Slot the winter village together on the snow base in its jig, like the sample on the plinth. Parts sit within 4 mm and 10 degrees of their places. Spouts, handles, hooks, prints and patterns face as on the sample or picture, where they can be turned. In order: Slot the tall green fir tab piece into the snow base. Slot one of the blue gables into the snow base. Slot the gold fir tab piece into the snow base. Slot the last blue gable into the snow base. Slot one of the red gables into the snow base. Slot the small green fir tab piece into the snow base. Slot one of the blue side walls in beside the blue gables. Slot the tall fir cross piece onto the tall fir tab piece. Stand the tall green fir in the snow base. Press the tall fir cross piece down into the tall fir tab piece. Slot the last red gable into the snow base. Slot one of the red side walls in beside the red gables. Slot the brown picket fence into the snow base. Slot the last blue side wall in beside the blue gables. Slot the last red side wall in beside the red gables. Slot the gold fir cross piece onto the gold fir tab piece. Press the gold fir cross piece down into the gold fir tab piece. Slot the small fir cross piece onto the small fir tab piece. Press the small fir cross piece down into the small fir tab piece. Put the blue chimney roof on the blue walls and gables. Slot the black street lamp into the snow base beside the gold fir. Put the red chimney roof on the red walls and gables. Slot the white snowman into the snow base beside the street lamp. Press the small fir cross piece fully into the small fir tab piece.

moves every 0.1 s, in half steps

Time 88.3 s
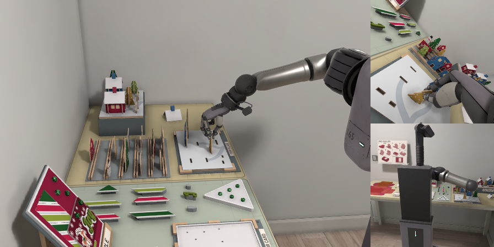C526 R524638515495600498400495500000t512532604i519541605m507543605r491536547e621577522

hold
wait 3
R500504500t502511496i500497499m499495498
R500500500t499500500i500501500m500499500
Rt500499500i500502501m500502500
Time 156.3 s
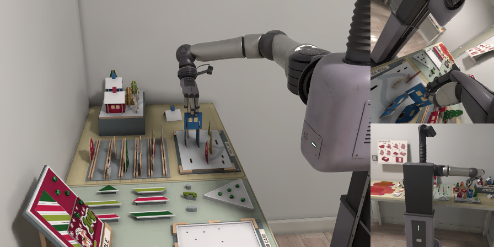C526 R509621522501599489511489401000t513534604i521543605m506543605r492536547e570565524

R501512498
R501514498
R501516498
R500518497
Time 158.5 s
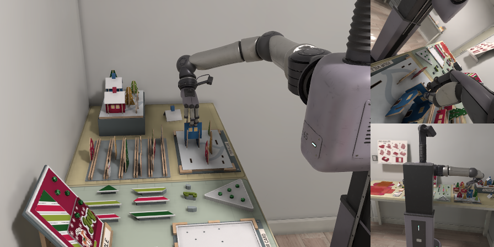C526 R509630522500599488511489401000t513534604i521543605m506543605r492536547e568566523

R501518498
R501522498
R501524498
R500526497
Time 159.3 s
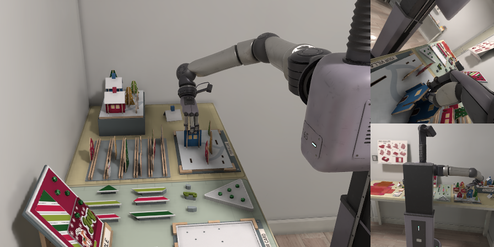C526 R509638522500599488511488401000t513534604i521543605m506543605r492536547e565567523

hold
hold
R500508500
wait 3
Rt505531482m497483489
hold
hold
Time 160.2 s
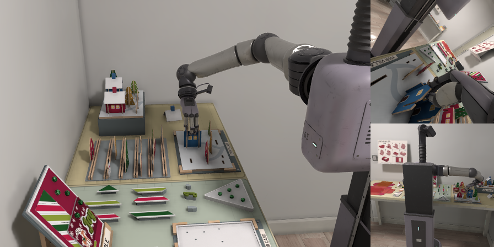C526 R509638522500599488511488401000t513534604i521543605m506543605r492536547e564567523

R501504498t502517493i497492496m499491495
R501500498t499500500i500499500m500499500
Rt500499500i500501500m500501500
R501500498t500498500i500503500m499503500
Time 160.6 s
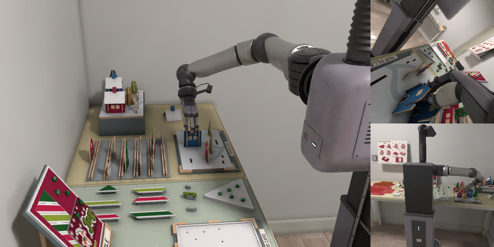C526 R509638522500599488511488401000t513532604i521545605m507545605r492536547e565567523

Rt500497500i500504500m500504500
R501498498t500494500i501507500m500508500r500499502
R500484497t500494500i500506500m499507500r500499504
R500468497t500497500m499504500r500499505
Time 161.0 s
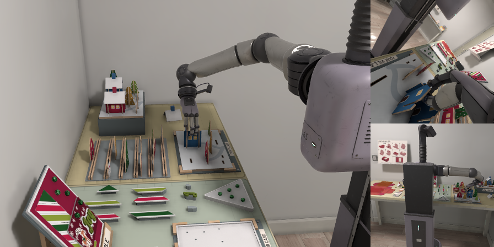C526 R509637522500599489511489401013t513526604i521552605m506552605r492535550e565567523

R500444497i499502500r500499505
R496428495500502500500r500499504
R484426488500514500500
R471434479503528500500
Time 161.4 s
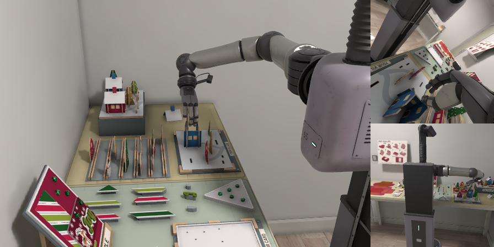C526 R508627521500599489507489401014t513526604i520553605m506553605r492534555e568566523

R458454472503540500500t499500500
R452472467503548500500
R447484464503550500500
R447492464503552500500
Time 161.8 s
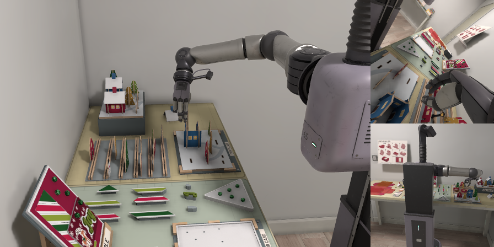C526 R500623516498600491483491402014t512526604i520553605m506553605r492534555e571565524

R447494464503552500500
R447496464503552500500
R446494463503552500500
R444494464503552500500
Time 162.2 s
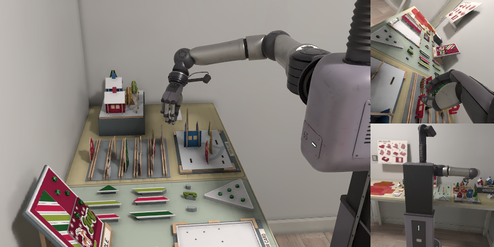C526 R492622511496600494456493410014t512526604i520553605m506553605r492534555e572565524

R444494464503552500500
R447496464504550498500
R447496464504550498500
R447496464502550497500
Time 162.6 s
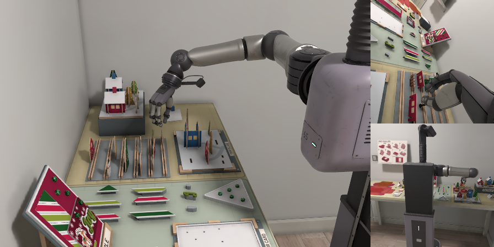C526 R484622506497600497433495425014t512526604i520553605m506553605r492534555e571565524

R447494464501552498500
R447494464501552498500
R446494463501552498500
R446494463501552498500
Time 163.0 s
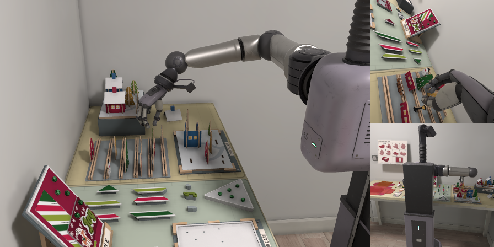C526 R475621501498600499415497447014t512526604i520553605m506553605r492534555e568565523

R446494463501552498500
R446494463501552498500
R446494463501552498500
R444496464501552498500
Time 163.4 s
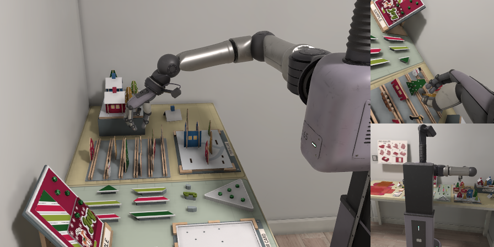C526 R467621496499600500404499472014t512526604i520553605m506553605r492534555e561565522

R446498465501552498500
R448502467501550498500
R457510474500540500500
R470518480500528500500
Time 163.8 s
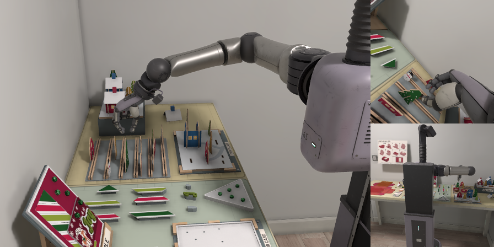C526 R459622491500600501400500496014t512526604i520553605m506553605r492534555e552566520

R485516489500516500500
R495510494
hold
hold
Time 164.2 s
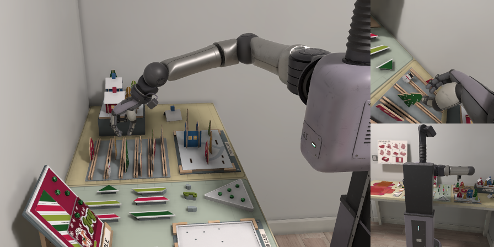C526 R458623490500600501400500501014t512526604i520553605m506553605r492534555e549566519

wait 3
R501506498499502502500
R503514500e503510500
R503530500
R503540500
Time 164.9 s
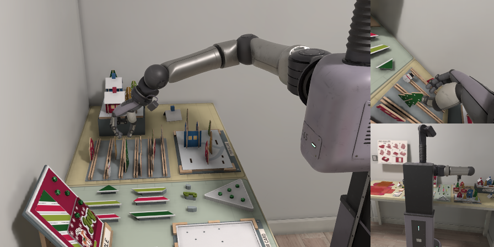C526 R458626490500600500400500502014t512526604i520553605m506553605r492534555e549567519

R501538498
R501528498
hold
R501506498
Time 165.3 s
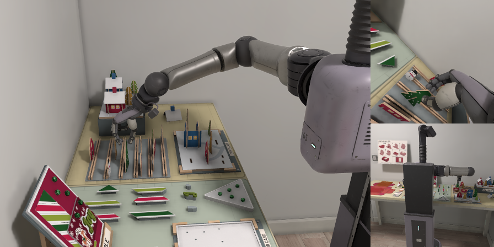C526 R458631490499600500400499502014t512526604i520553605m506553605r492534555e549568518

hold
hold
hold
Rt500503500i500496500m500496500
Rt500504500i500495500m500495500
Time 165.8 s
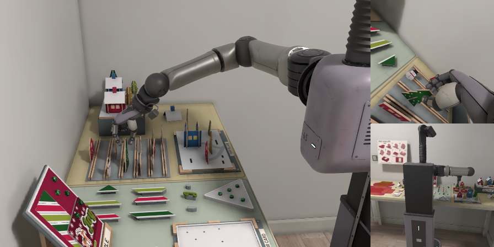C526 R458631490499600500400499502013t512527604i520552605m506552605r492534555e549569518

Rt500504500i500495500m500495500
Rt500504500i500495500m500495500
Rt500504500i500495500m500495500
Rt500504500i500494500m500495500
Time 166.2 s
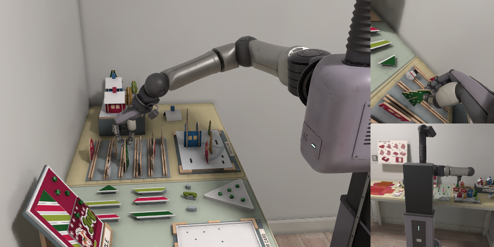C526 R458631490499600500400499502002t513531604i520546606m506546606r492534555e549569518

Rt500502500i500497500m500498500
Rt501504498i499498498m499498498
Rt501506497r500500498
Rt501509498i499497499m499496499
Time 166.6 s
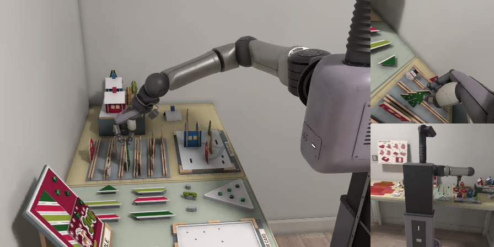C526 R458631490499600500400499502000t512532604i520544605m505544605r492534555e549569518

Rt501508498m500496499r500500497
Rt501507499i499495499
hold
R501496498t501509497i499495498m500495498r500501498
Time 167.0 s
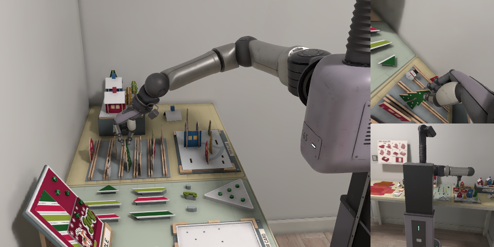C526 R458631490499600500400499502000t513532605i520544606m505544606r492534552e549569518

R503486500500502500500t501516494i498492497m499492496
R506470502500504500500t502522490i497489495m499489494r500501498
R512450511500510500500r500501498
R521432523500518500500t503522490i496489495m498488493
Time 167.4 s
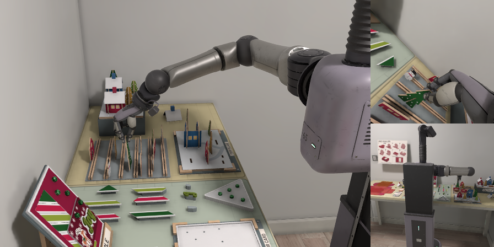C526 R459628491500600500400500504000t512533604i521543605m508544606r492535549e550568519

R533416536500528500500r500501498
R543408546499538502500
R551418555499544502500
R556436559500548503500
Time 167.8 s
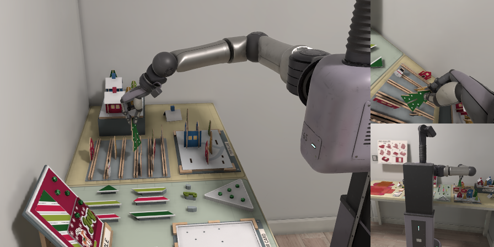C526 R464615497499600499402499521000t512533604i518544606m502542605r492536547e557565521

R558454562502550501500
R560468564502552501500e555492510
R559474565502552501500e553490509
R559476565500552503500e551490505
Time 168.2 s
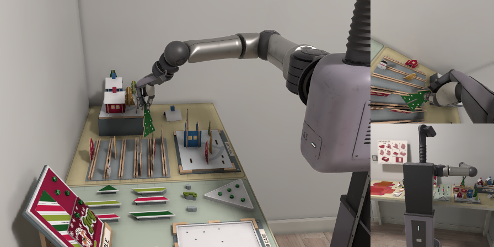C526 R473609508498600500412498547000t512533604i518544606m502542605r492536547e566564523

R559476565500552503500
R559476565502552501500t502521491i499487495m502490495
R560478564502552501500
R558478562502552501500
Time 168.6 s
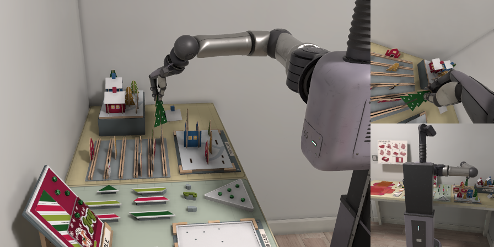C526 R482605518497600501428497569000t512533604i520543606m503543606r492536547e574564524

R558478562502552501500
R557478564502552501500
R559478565503552500500
R559478565504552501500
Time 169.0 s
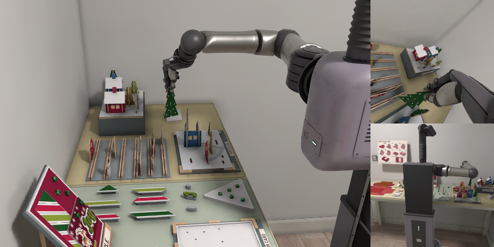C526 R491602528497600503450496587000t511533605i520542606m504543606r492536547e579564524

R557480564504552501500
R558484562502550501500
R554490559502548501500
R548498553503542500500
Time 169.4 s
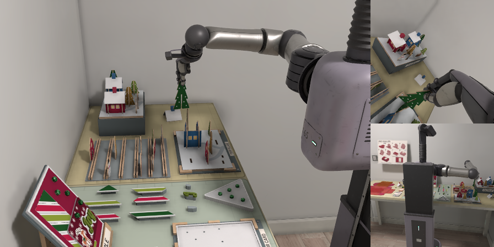C526 R500600539497600505476495597000t511533605i520542606m504543606r492536547e583564523

R534510538503532500500
R521518523
R510518510
hold
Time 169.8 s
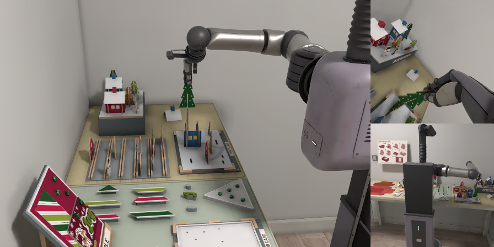C526 R505602544498600506489494599000t511533605i520542606m504543606r492536547e585564523

hold
hold
hold
R500498497
Rt503522490m500488493
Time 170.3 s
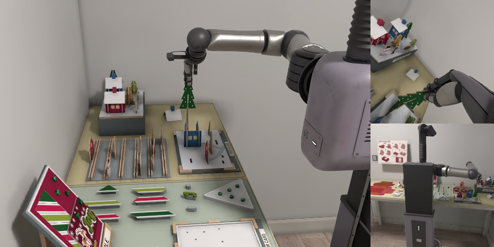C526 R505602544498600506489494599000t511533605i520542606m504543606r492536547e585564523

hold
hold
Rm498489494
hold
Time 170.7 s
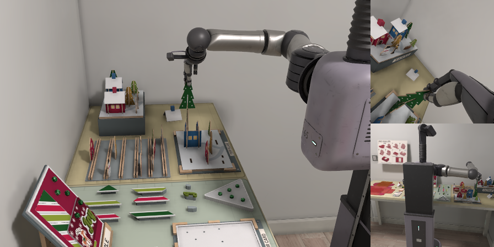C526 R505602544498600506489494599000t512533605i520542605m507543606r492536547e585564523

hold
R497498498
hold
hold
hold
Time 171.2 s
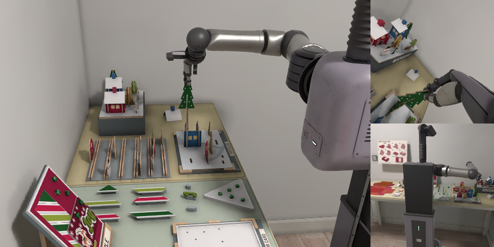C526 R505602544498600506489494599000t512533605i520542605m507543606r492536547e584564523

hold
R500500497502508497500
R500502497505516496500
R498502496508522493500t504522490i497490495
R498502496508522493500
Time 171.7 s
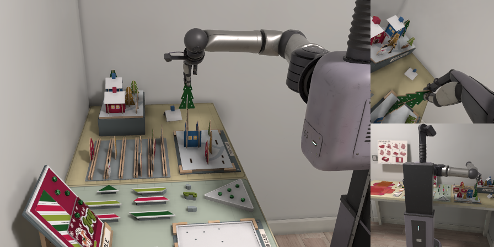C526 R505602544500600508495492600000t512533605i521542605m507543606r492536547e582564524

R498502496506516495500
hold
hold
hold
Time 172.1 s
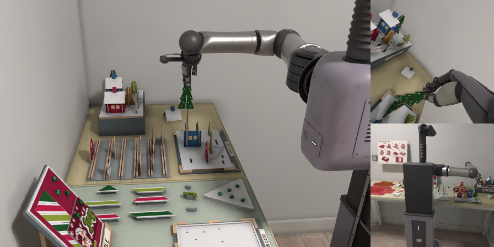C526 R505603544503599511502489599000t513533605i522541605m508544606r492536547e579564524

Rt504522490m497488493
hold
hold
Rt505523490m501487492
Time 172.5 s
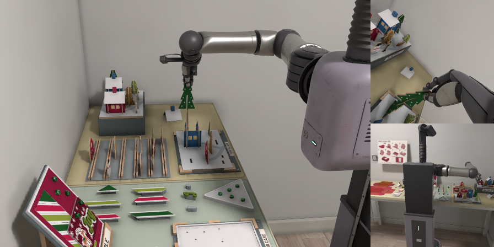C526 R505603544503599511502489599000t513533605i522541605m501542605r492536547e579564524

hold
R501498498t502515494i494491496m502491495r500500499
Rt499514494i493489495m499492495
Rt497514494m499497498
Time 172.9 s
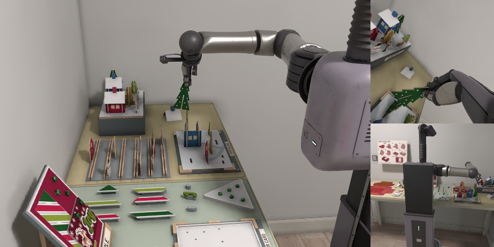C526 R505603544503599511502489599000t518535604i521545606m505537602r492536547e579564524

Rt496515494m500503502
hold
R500498497501500498500
R501498496507496490500t496514494
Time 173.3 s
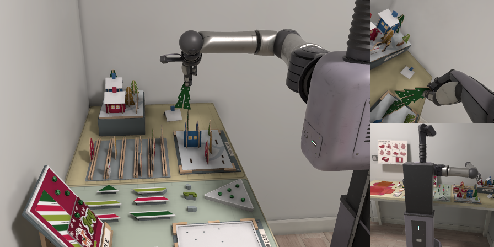C526 R505603544503599511502489599000t516535604i519545606m505537602r492536546e579564524

R504498495514492481500
R506498492519488474500
R506498492520488473500t495514494
R505498494515490479500
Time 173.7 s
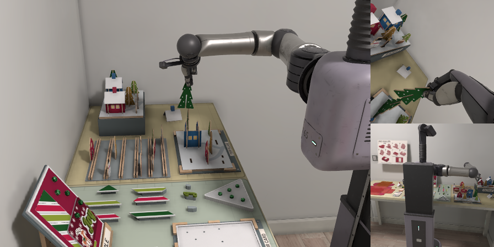C526 R506603544513597519495481598000t516535604i519545606m505537602r492536546e576564524

hold
hold
Rt494514494m500503503
hold
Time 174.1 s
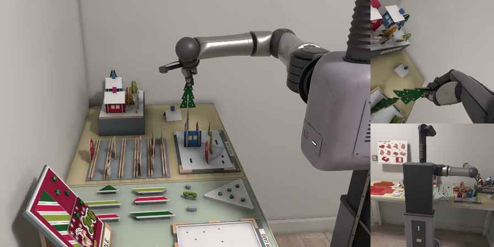C526 R506603544518596523492478597000t515536604i519545606m505537603r492536546e575563524

hold
Rt495513494i498487495m501500500
Ri498489495m500498498
Rt499512495i498491497m500494496
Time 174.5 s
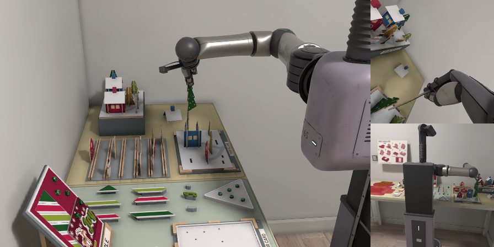C526 R506603544518596523492478597000t511536604i520542605m505541605r492536546e575563524

hold
Rt503513495i498491496
hold
hold
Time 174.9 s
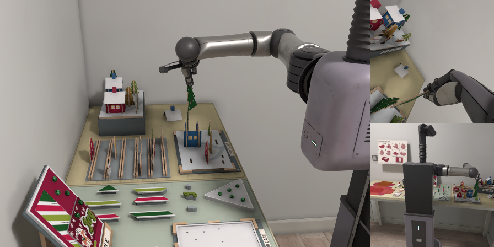C526 R506603544518596523492478597000t513535604i520543606m506539604r492536546e575563524

R506498502498508499500t501514494
R511498505500516497500m499496498
R516498509500522497500
R517498510502524497500
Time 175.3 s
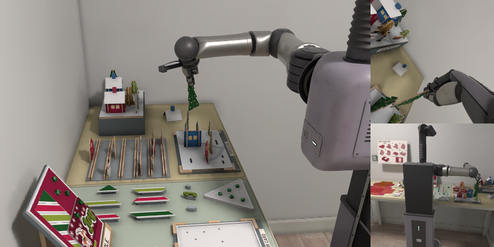C526 R508603544520595522498478598000t513535604i520543606m506539604r492536546e575563524

R518498513502524497500
R518496513502524497500
R518496513500524497500
R519496514500524497500
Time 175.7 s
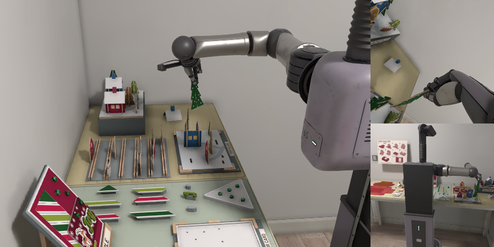C526 R511602547525595520510477597000t513535604i520543606m505539604r492536546e573564524

R521498513500526497500t500513495
R519498511502524497500
R514498508502518497500e491464496
hold
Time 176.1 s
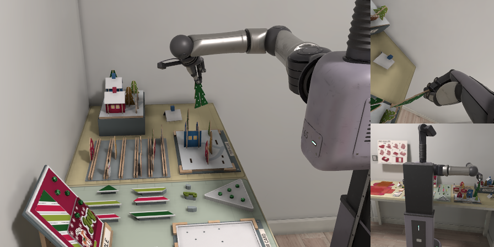C526 R514602549528594516522477595000t513535604i520543606m505539604r492536546e572561524

hold
hold
hold
hold
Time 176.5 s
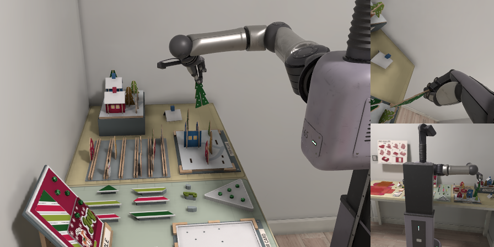C526 R514602549529594516524477594000t513535604i520543606m505539604r492536546e571559524

Rt499513494
hold
hold
R498494496499488502500
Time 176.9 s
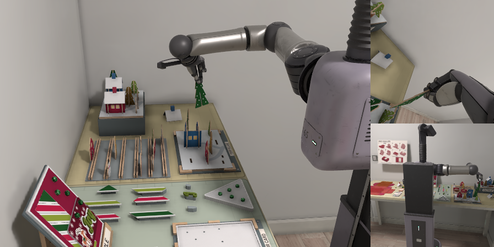C526 R514602549529594516523477594000t513535604i520543606m505539604r492536546e571559524

R496490495500476503500
R496488495500462503500
R498492493500454503500
R498494493500450503500
